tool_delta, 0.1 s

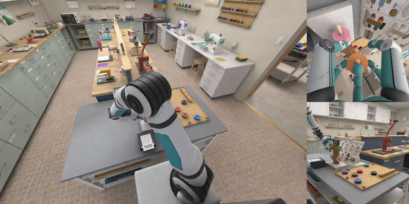R -81 650 539, 56 62 55, 49 -78 39, 56, tips 0 -53 147, 50 -17 147, 19 28 148, 13 -17 94, -34 -11 148. Base. Camera 843, 0 71 70, 100 0 0

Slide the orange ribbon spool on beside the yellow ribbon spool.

R500500500500500500485t500500500i500500500m495495498r500500500l506504498 B500500500
